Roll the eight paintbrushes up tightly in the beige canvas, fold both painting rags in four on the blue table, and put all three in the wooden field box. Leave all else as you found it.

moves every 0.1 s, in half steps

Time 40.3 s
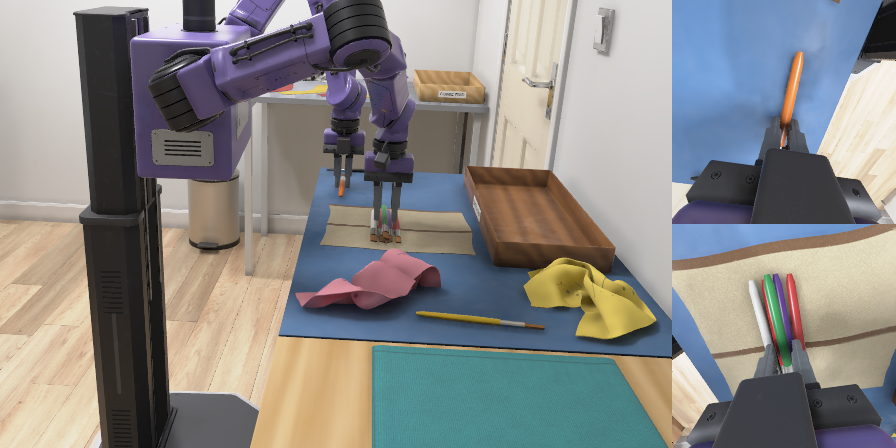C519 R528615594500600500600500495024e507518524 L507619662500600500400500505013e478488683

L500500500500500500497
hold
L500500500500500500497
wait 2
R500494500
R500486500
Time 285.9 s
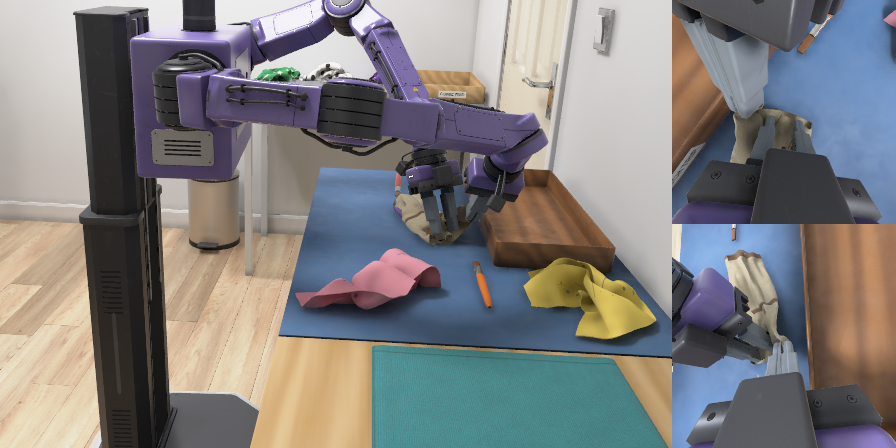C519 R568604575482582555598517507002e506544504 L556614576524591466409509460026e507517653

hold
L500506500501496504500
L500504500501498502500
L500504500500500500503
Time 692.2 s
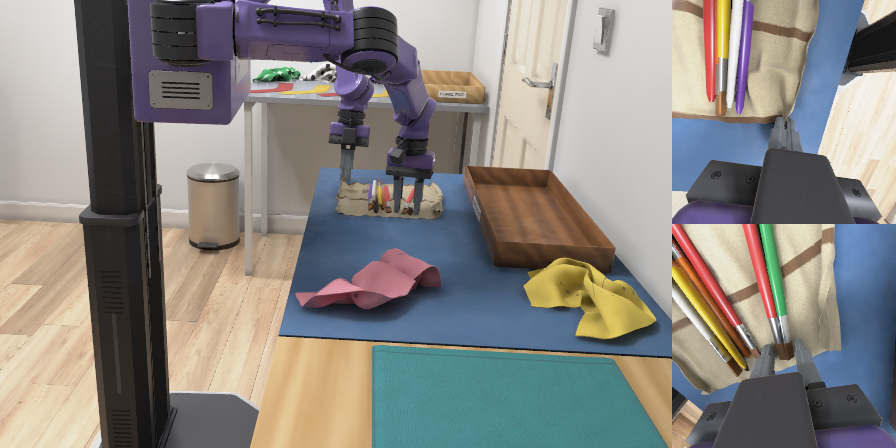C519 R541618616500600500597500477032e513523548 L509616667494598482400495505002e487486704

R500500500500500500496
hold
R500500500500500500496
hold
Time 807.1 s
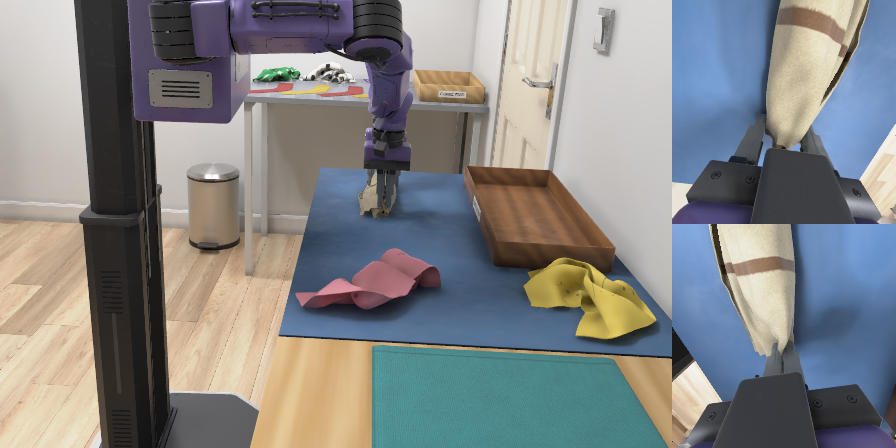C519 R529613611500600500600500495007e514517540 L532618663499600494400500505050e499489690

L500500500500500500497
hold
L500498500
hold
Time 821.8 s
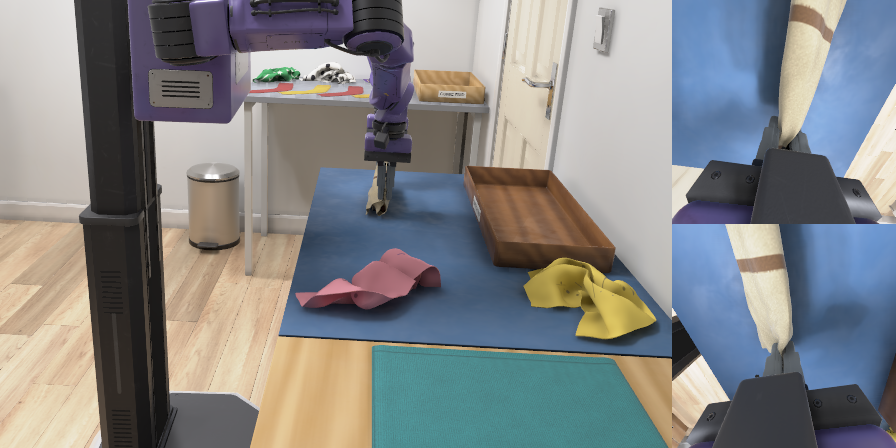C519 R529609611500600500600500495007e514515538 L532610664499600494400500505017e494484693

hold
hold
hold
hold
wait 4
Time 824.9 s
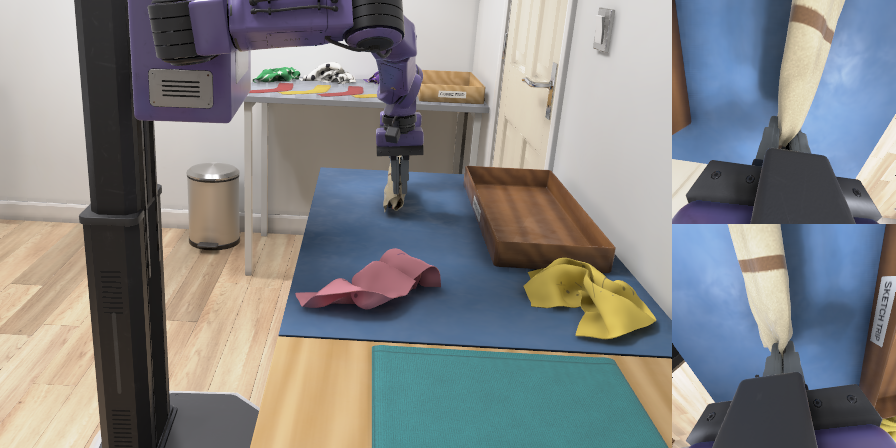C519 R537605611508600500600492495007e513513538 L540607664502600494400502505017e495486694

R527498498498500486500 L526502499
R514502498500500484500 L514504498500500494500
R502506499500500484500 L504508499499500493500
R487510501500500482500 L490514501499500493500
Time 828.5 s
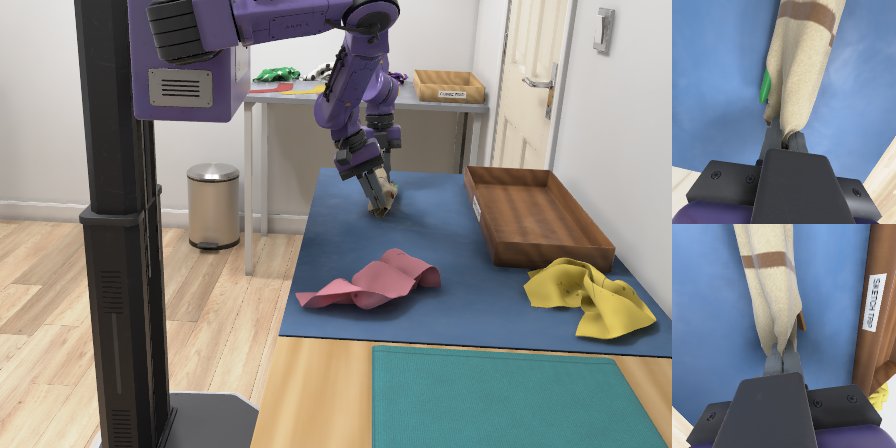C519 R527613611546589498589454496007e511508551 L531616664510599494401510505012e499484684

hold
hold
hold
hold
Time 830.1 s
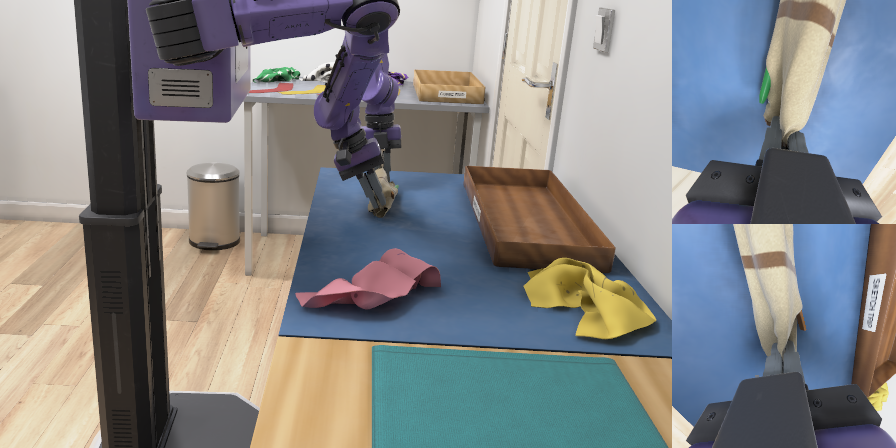C519 R527613611546589498589454496007e511508551 L531616664510599494401510505012e499484684

hold
hold
hold
hold
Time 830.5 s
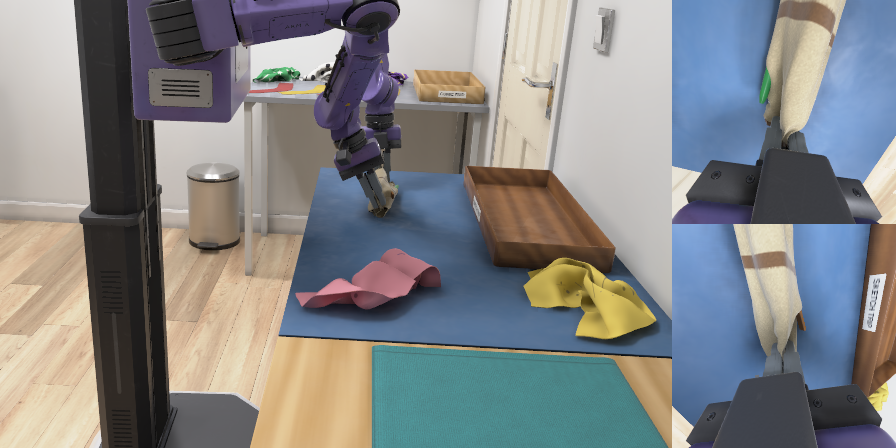C519 R527613611546589498589454496007e511508551 L531616664510599494401510505012e499484684

hold
hold
hold
hold
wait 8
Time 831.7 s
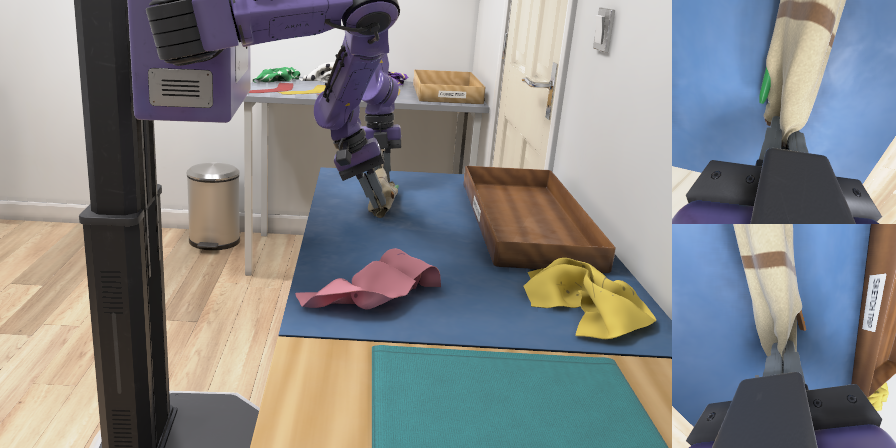C519 R527613611546589498589454496007e511508551 L531616664510599494401510505012e499484684

hold
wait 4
R499500498500500500509 L500498503500500500513
R500498497500500500526 L501494504500500500533
R499496496 L501490507
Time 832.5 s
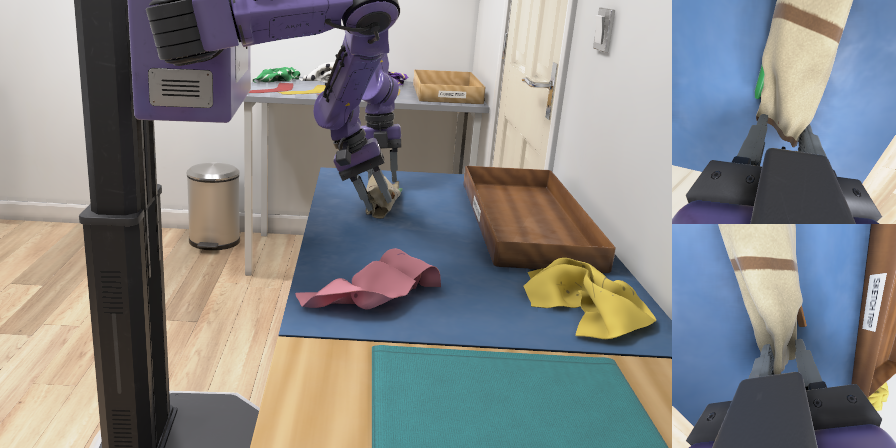C519 R527613611546589498589454496033e511507551 L531616665510599494401510505045e499483684

R499494493501500502503 L499486508
R498492491503500503500 L499486508
R498488491505498506508 L499486508500500503508
R496480490506498510500 L502482509498500504500
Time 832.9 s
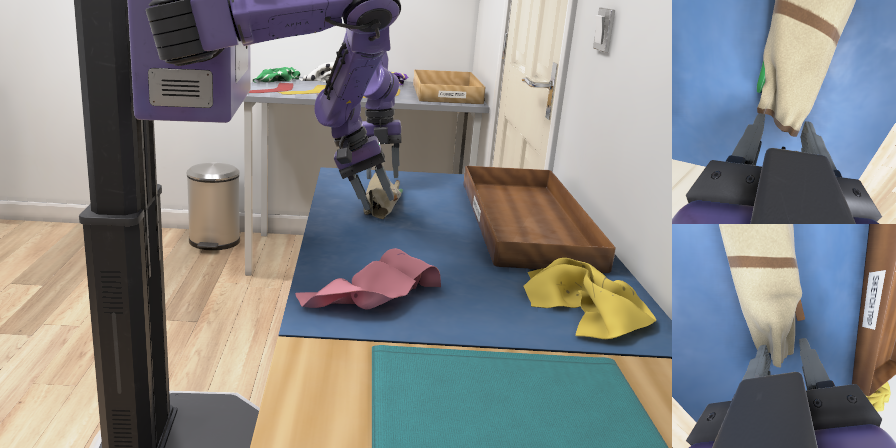C519 R526611610544590499590456496044e512506548 L531613666509599494401510505053e497482687

R499472487509498516509 L502476509497500508505
R502466487510498521500 L504470507495500510500
R508462488511496522508e499486432 L505466503495500510506
R512462489511496522500e498490430 L506466498495500510500
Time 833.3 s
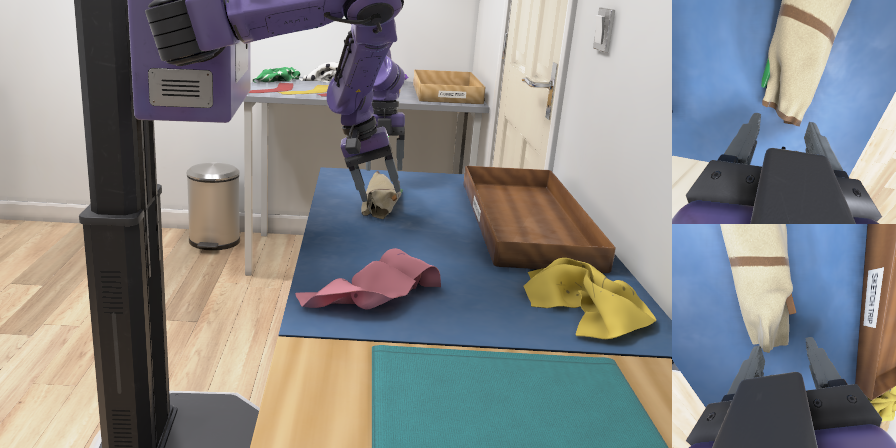C519 R527606608535594504594466495061e512503539 L532609667505600491400505504064e492483696

R513462491511496522508e497498436 L505466493496500511507
R518466493511498522500 L505468490496500511500
R517470496511498522508 L505468490496500511506
R514476498511498522500 L503474492495500512500
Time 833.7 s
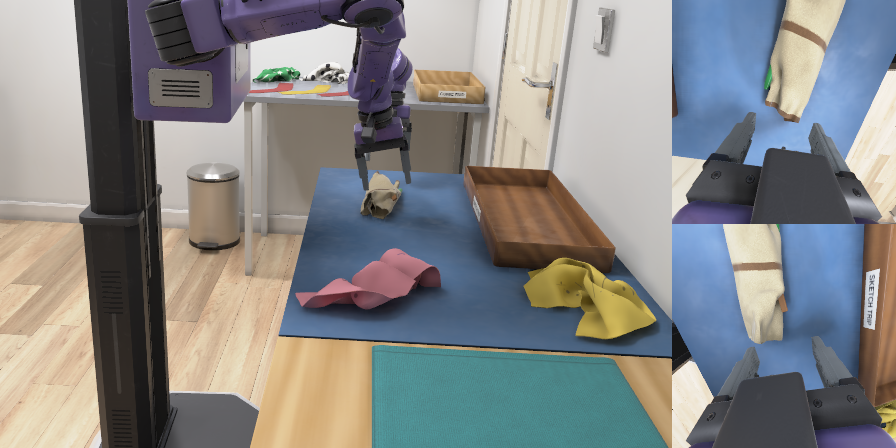C519 R530600606521597512598480495077e511503529 L533603666498599489400499504077e489483700

R511480498511498522504 L503478492495500512503
R507488499510498518500 L503486495495502510500
R504494499506498513500
L502498499498500504500
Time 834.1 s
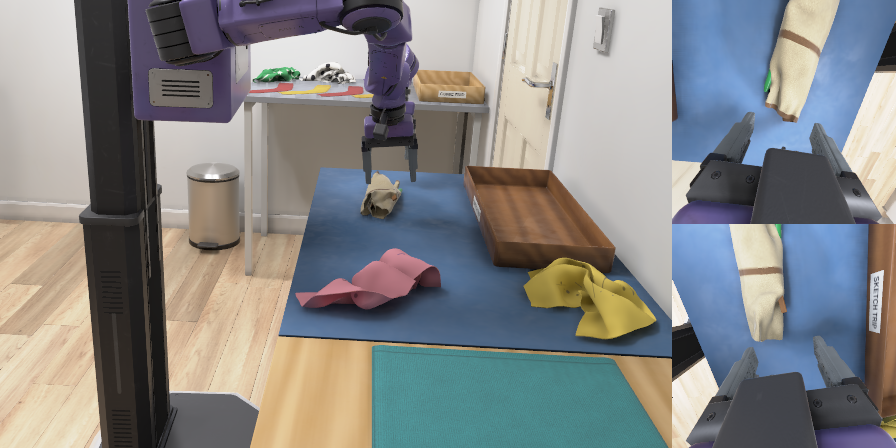C519 R531598606510598517599490495081e511505524 L533600665493599486400494505080e488484702

hold
hold
hold
R497500500498500501496 L498502501500500500496
R493502501 L498506504502500499500
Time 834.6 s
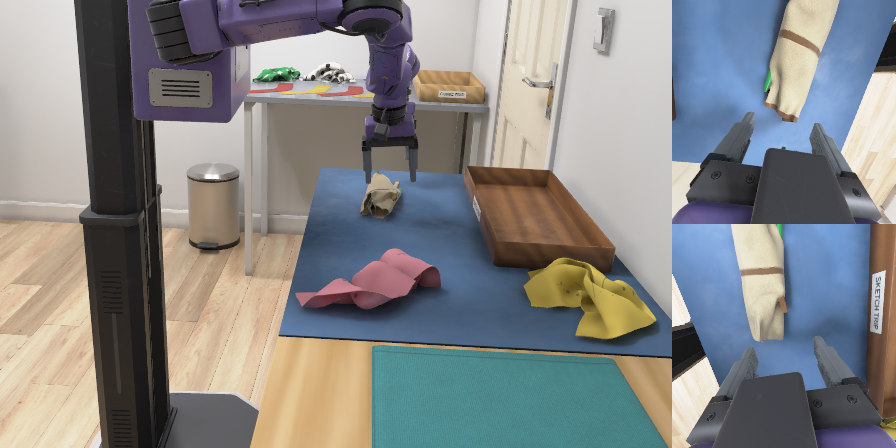C519 R531598606510598517599491496079e511505524 L533600665492599486400493505077e488485702

R483506504496500501496 L496512511503500497496
R474510507494500502496 L495518515
R468512509494500502496 L492522518504500499496
R465514509494500502496e503500519 L490524516
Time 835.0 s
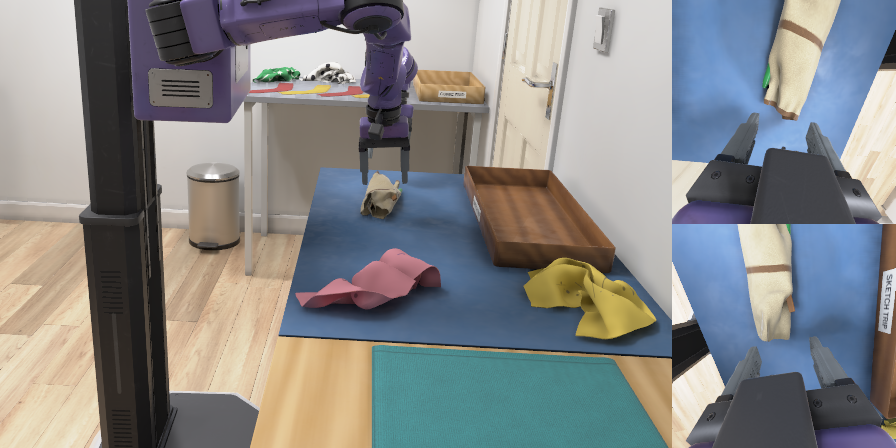C519 R527599607508599514600492496071e512505526 L533603667493599488400494504069e489485702

R465514509494502502496e503502519 L489524515504502499496
R465516509494500502496 L489524515504502499500
R467516510496500501496 L491526514504500499496
R468518509496500501496 L491526511504500499500
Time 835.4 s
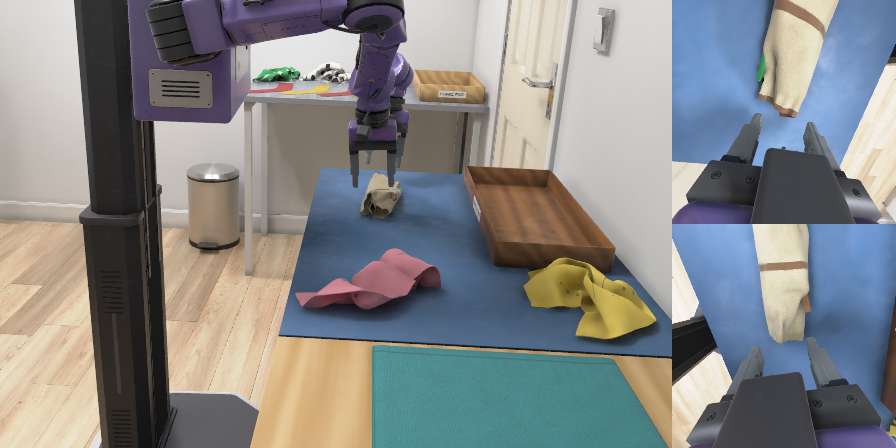C519 R522601609507599511600493496063e512505530 L531607669493599490400494505061e490487701

R470520508496500501496 L492528509504500499496e510512496
R473522505494502502496 L492526507
R480520504495500504496 L495522504503500497496
R487516503497500503496 L498516501
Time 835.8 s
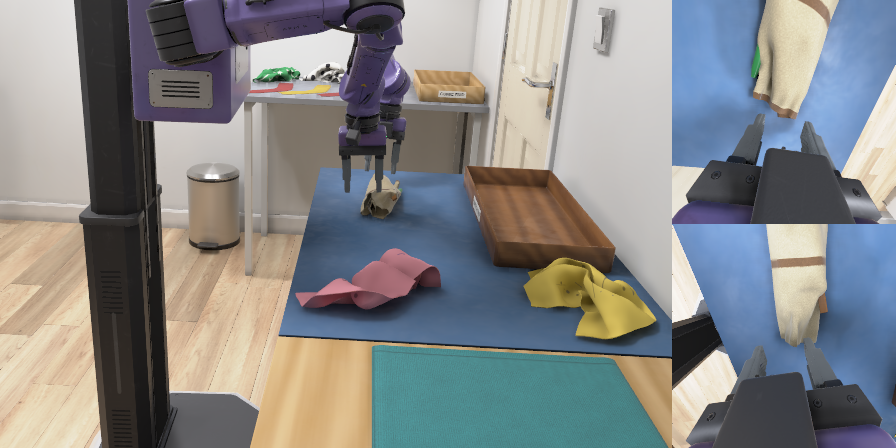C519 R517605610506599508600494495055e512506534 L530612671494599492400494505053e492489701

R494510502498500501496 L498510501502500499496
R497504500498500501496
R500500500500500500496 L500500500500500500496
R500500500500500500496 L500500500
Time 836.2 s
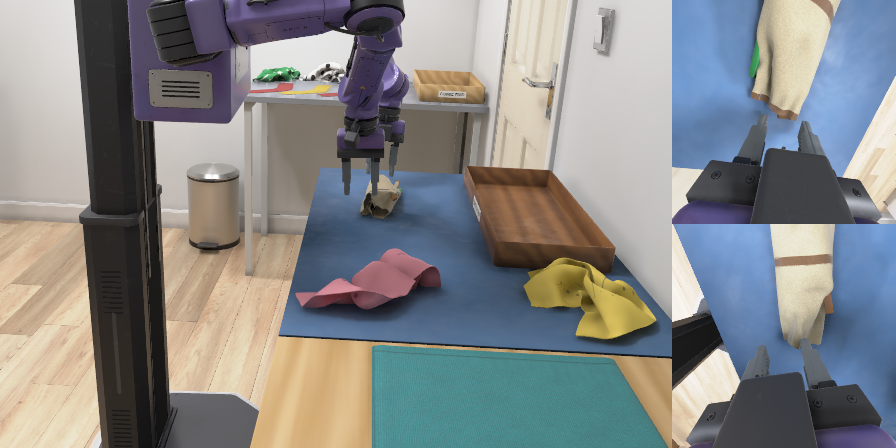C519 R516606610505600507600495496047e513506535 L530613671495600493400495505045e492489700

R500500500500500500496 L500500500500500500496
R500500500500500500496
hold
hold
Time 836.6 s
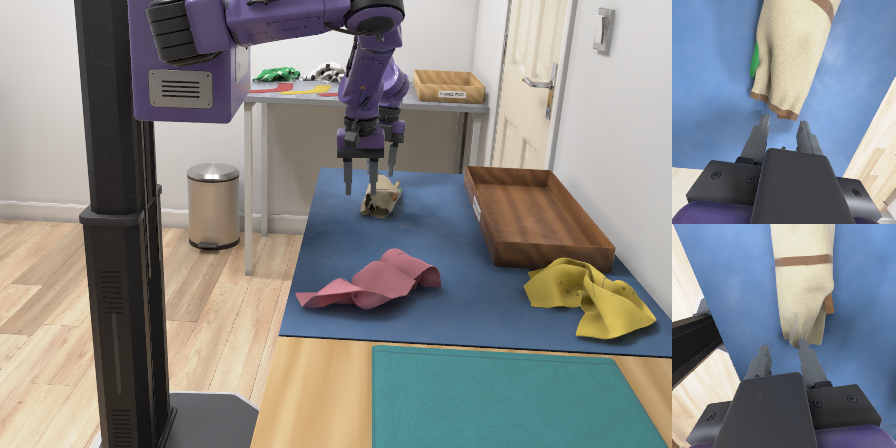C519 R516606610506600507600495496041e513506535 L530613671495600493400495505041e492489700

hold
hold
hold
hold
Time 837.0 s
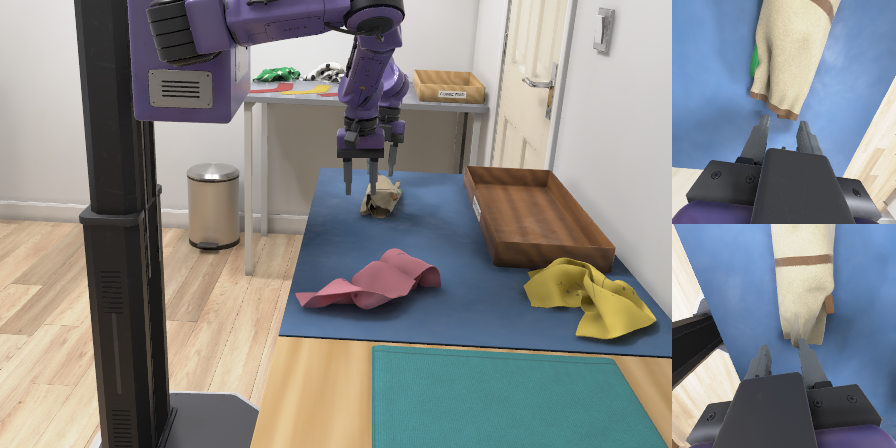C519 R516606610506600507600495496041e513506535 L530613671495600493400495505041e492489700

hold
hold
hold
hold
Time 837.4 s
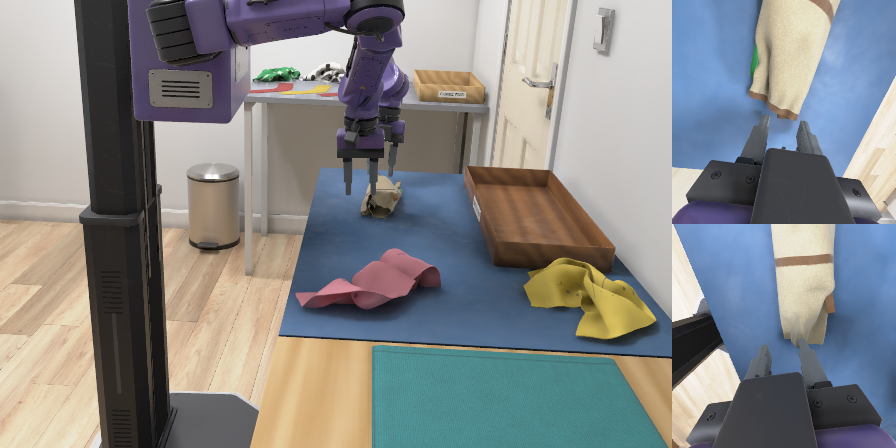C519 R516606610506600507600495496041e513506535 L530613671495600493400495505041e492489700

hold
hold
hold
hold
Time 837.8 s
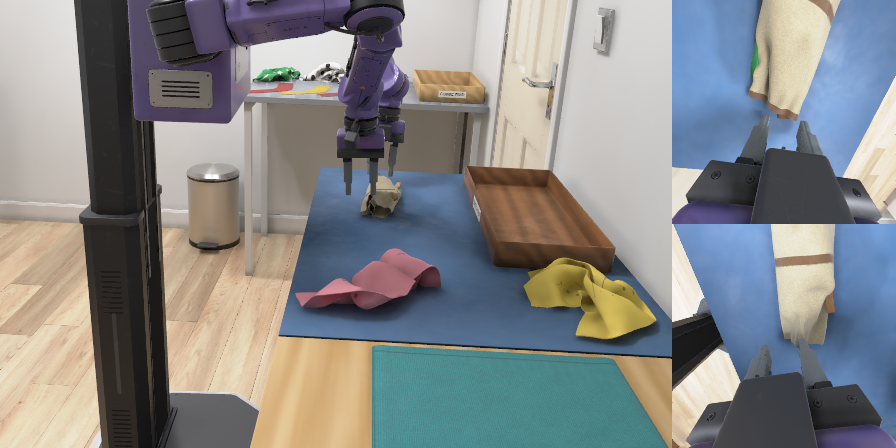C519 R516606610506600507600495496041e513506535 L530613671495600493400495505041e492489700

hold
hold
hold
hold
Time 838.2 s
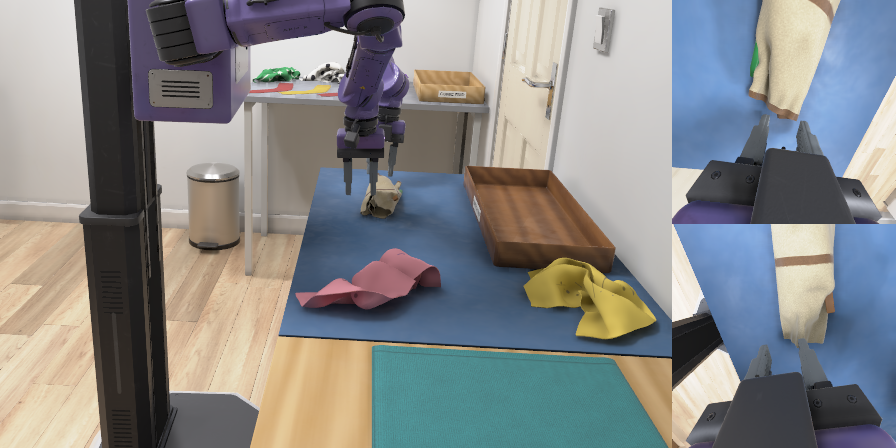C519 R516606610506600507600495496041e513506535 L530613671495600493400495505041e492489700

hold
hold
hold
hold
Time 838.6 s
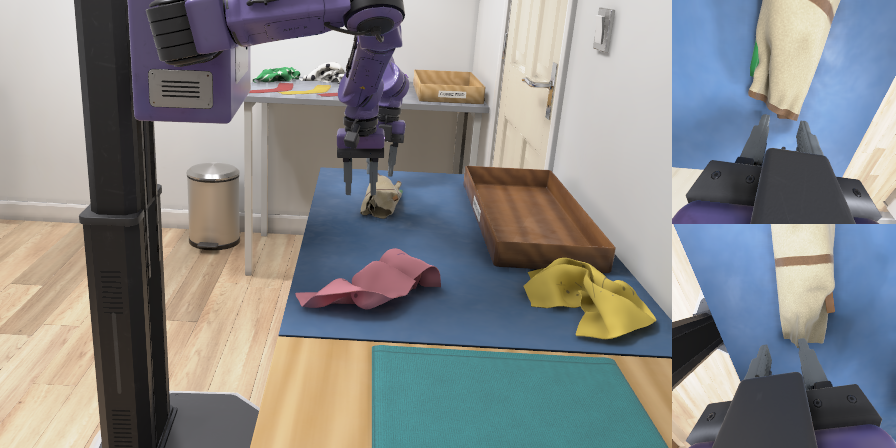C519 R516606610506600507600495496041e513506535 L530613671495600493400495505041e492489700

hold
hold
hold
hold
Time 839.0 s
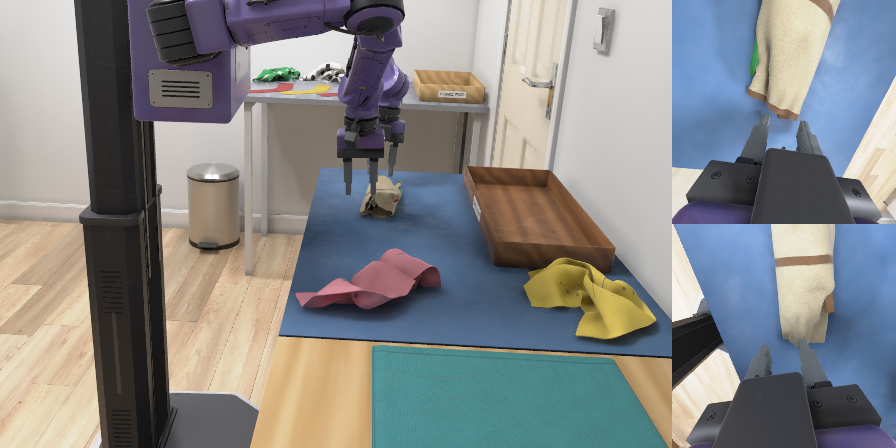C519 R516606610506600507600495496041e513506535 L530613671495600493400495505041e492489700

hold
hold
hold
hold
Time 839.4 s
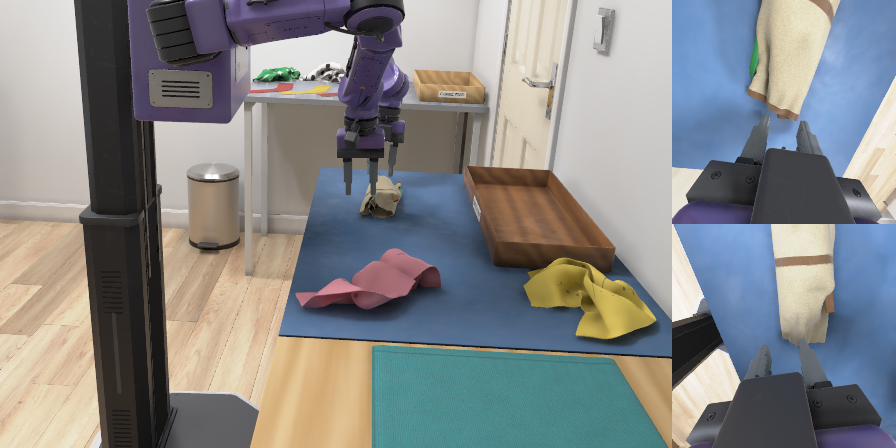C519 R516606610506600507600495496041e513506535 L530613671495600493400495505041e492489700

hold
L500506497502500499497
L500514497503500500496
L499520496504500499500
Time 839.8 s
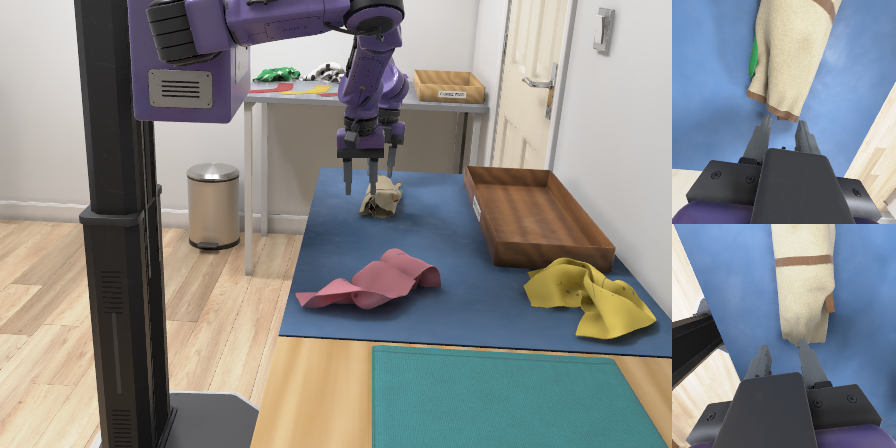C519 R516606610506600507600495496041e513506535 L530614671495600494400495505037e493489699

L500524494504500499500
L500524494505500496500
L502520496
L500514497503500497497
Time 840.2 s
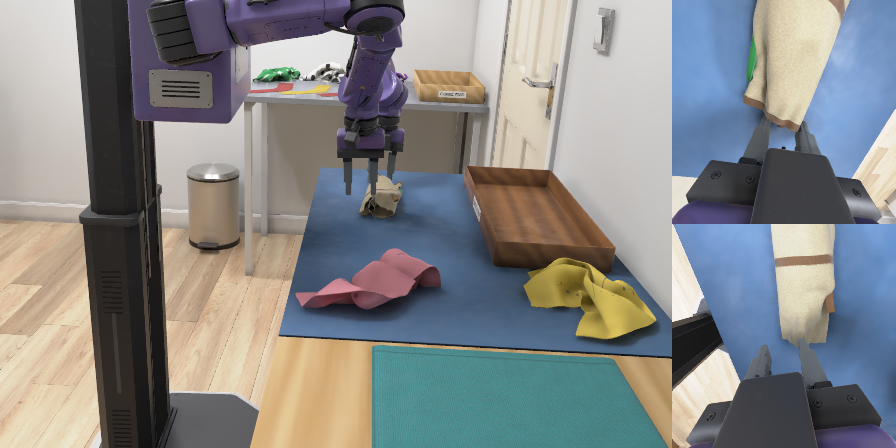C519 R516606610506600507600495496041e513506535 L530618670496600496400496505034e497490695

hold
L500502500500500500500
hold
hold
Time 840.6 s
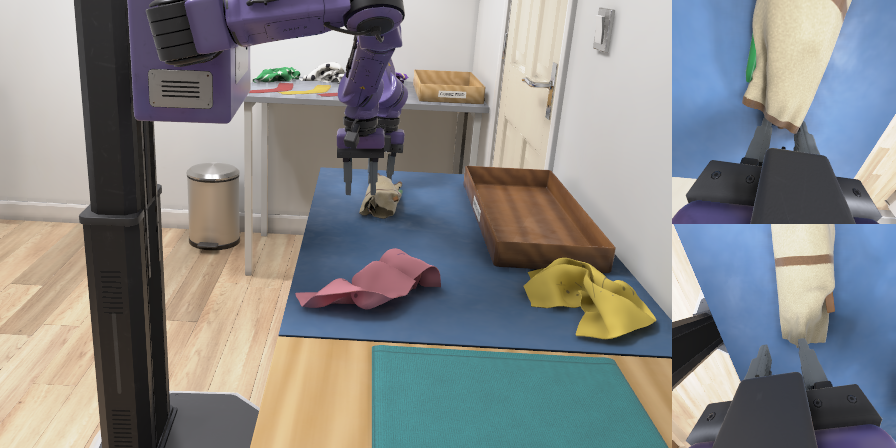C519 R516606610506600507600495496041e513506535 L530619670496600496400497505034e497491695

hold
hold
hold
L500500500500500500496
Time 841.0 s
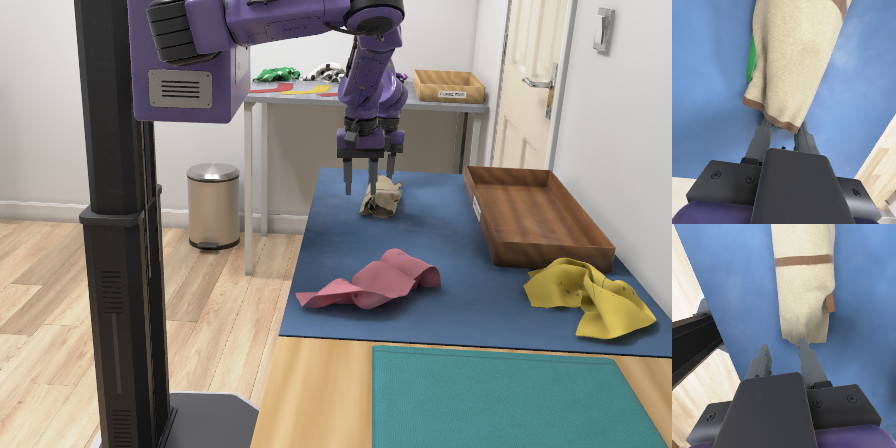C519 R516606610506600507600495496041e513506535 L530619670496600496400496505034e497491695

hold
L500500500500500500496
hold
hold
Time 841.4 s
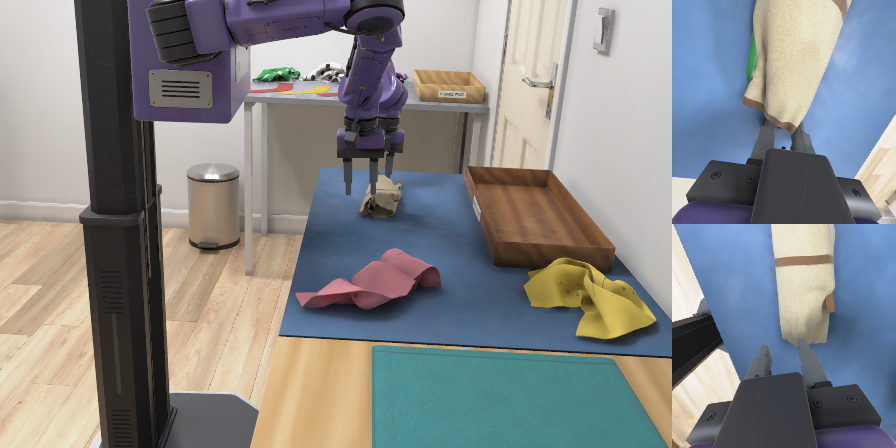C519 R516606610506600507600495496041e513506535 L530619670496600496400496505026e497491695

hold
L500500500500500500496
hold
L500500500500500500496
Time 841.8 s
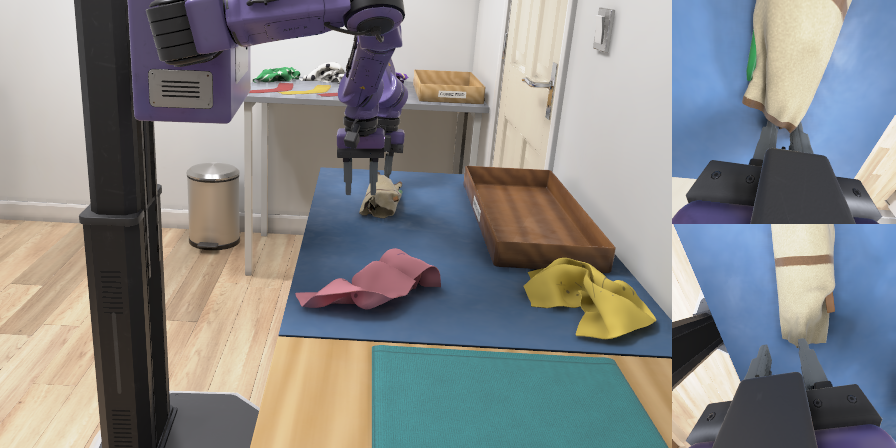C519 R516606610506600507600495496041e513506535 L530619670496600496400497505018e497491695

hold
hold
hold
hold
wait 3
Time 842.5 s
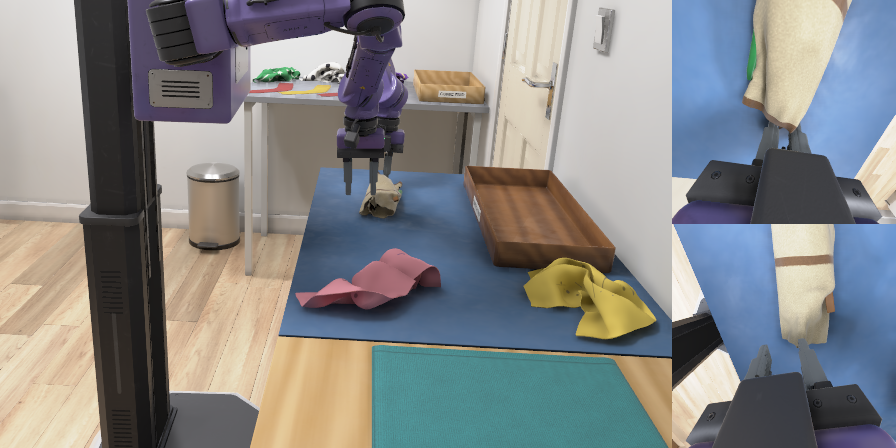C519 R516606610506600507600495496041e513506535 L530619670496600496400496505018e497491695

hold
hold
hold
hold
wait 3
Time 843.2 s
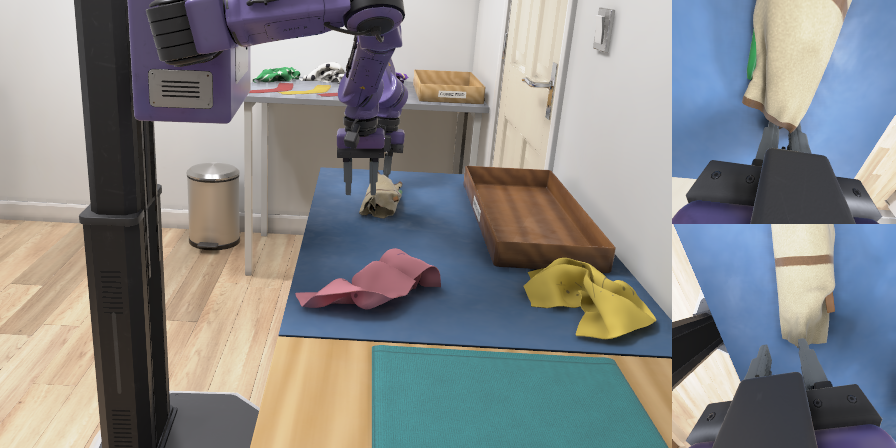C519 R516606610506600507600495496041e513506535 L530619670496600496400496505018e497491695

hold
hold
hold
hold
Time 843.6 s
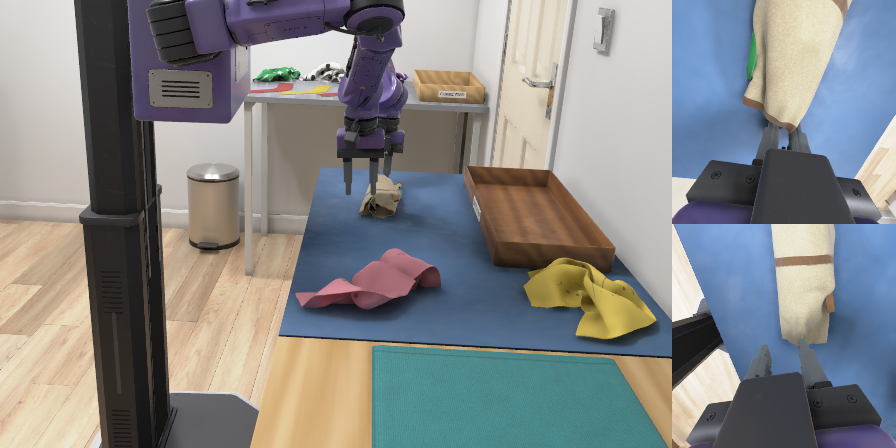C519 R516606610506600507600495496041e513506535 L530619670496600496400496505018e497491695

hold
hold
hold
hold
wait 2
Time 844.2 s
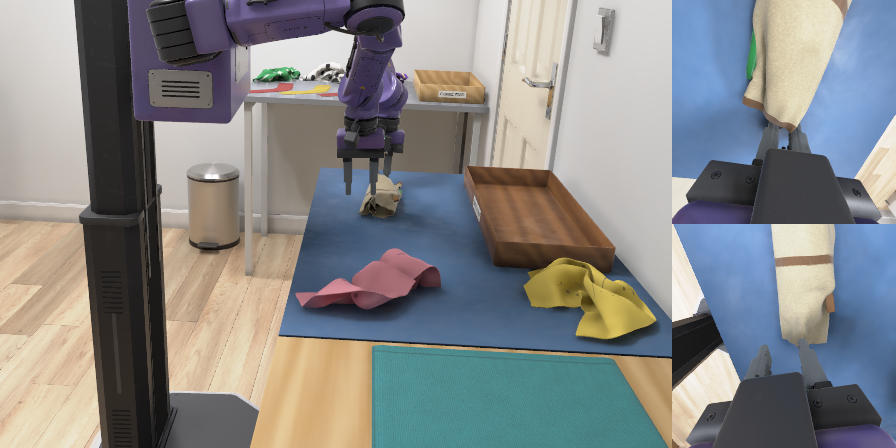C519 R516606610506600507600495496041e513506535 L530619670496600496400496505018e497491695

hold
hold
hold
hold
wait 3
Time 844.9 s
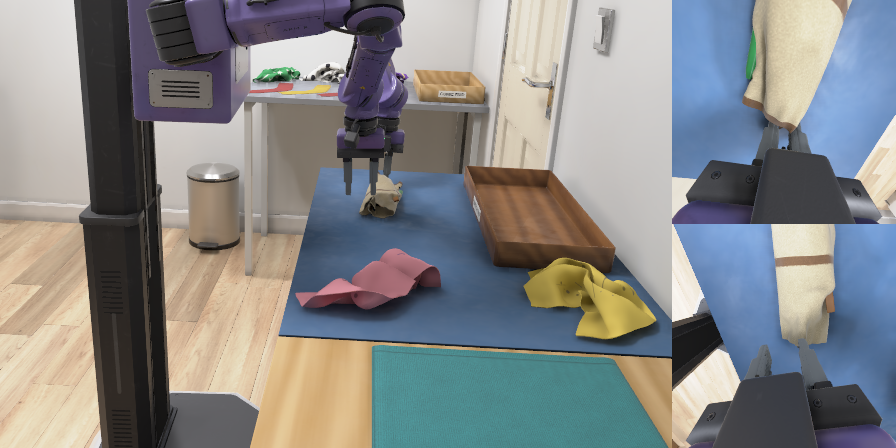C519 R516606610506600507600495496041e513506535 L530619670496600496400496505018e497491695

hold
hold
hold
hold
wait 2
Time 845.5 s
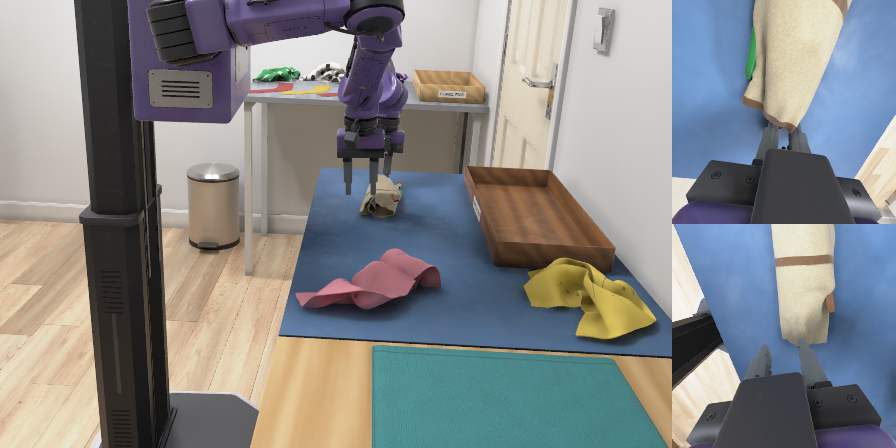C519 R516606610506600507600495496041e513506535 L530619670496600496400496505018e497491695

hold
hold
hold
hold
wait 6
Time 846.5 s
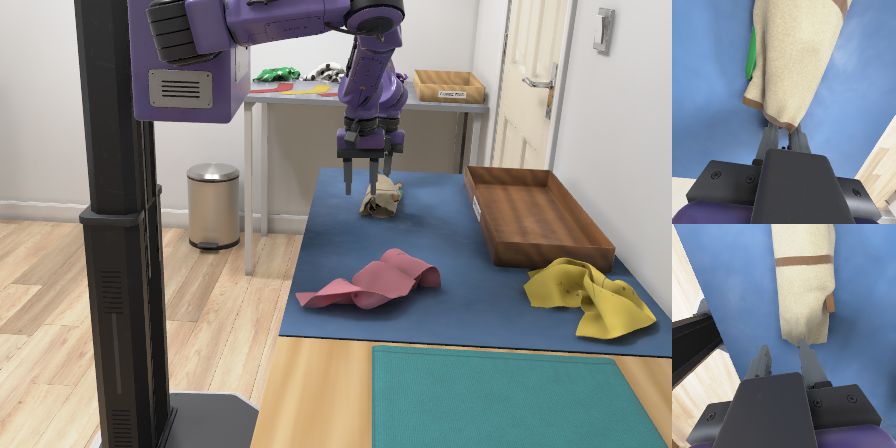C519 R516606610506600507600495496041e513506535 L530619670496600496400496505018e497491695

L500500500500500500496
hold
L499500498500500500497
hold
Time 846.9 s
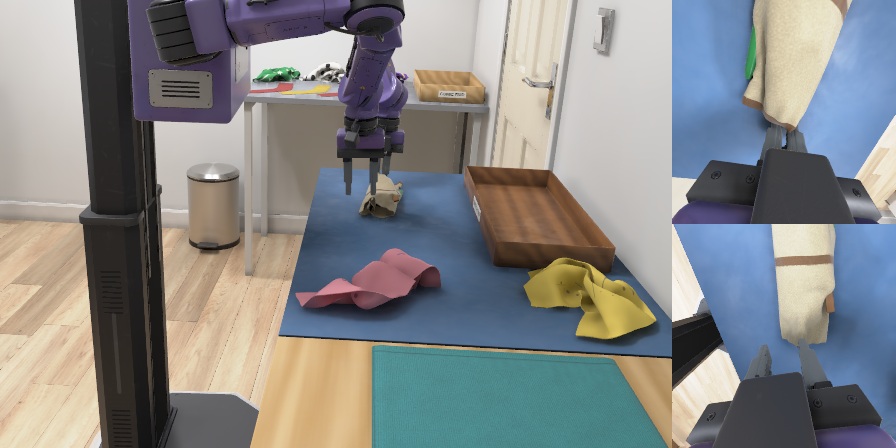C519 R516606610506600507600495496041e513506535 L530619670496600496400496505011e497491695

L500500500500500500497
L500500500
L500500500500500500497
hold
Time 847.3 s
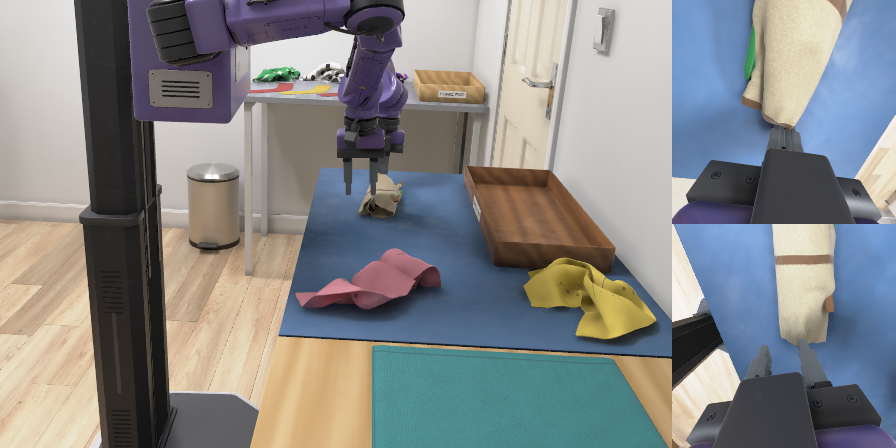C519 R516606610506600507600495496041e513506535 L530619670496600496400496505003e497491695

hold
hold
hold
hold
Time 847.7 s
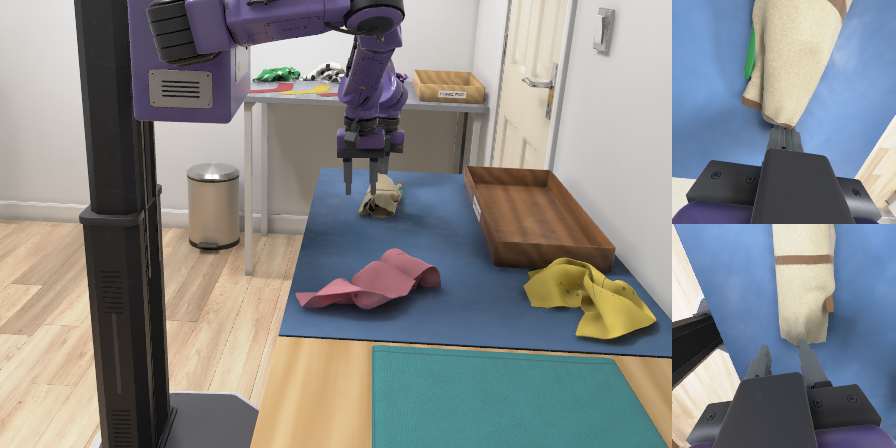C519 R516606610506600507600495496041e513506535 L530619670496600496400496505003e497491695

hold
hold
L496498501
L491498502498500501500
L484496503497500503500
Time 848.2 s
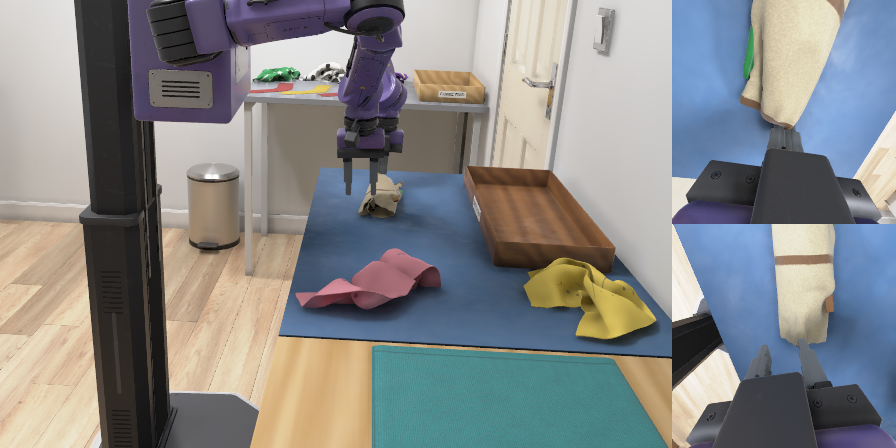C519 R516606610506600507600495496041e513506535 L529619670496600496400496505003e497491695

L477494504495500504500
L471492504495500504500
L470490505495500504500
L469490503494500502500
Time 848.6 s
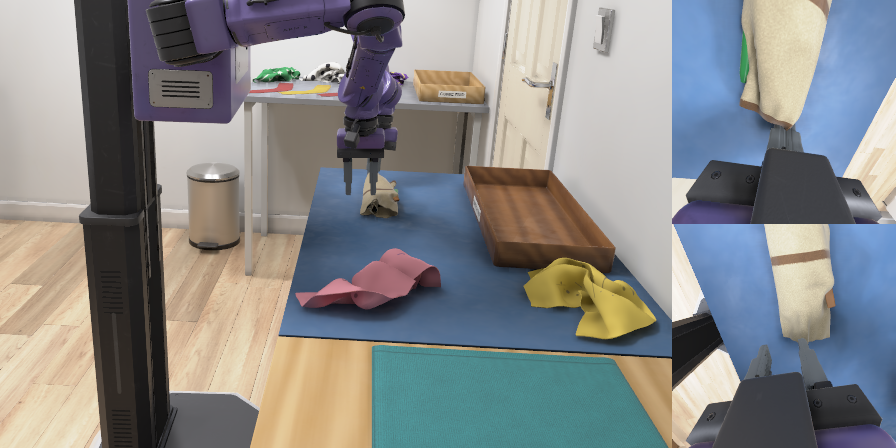C519 R516606610506600507600495496041e513506535 L525618671494600493400495505003e494490698

L470490502494500502500
L469490501495500504500
L470490502495500504500
L467490502495500504500
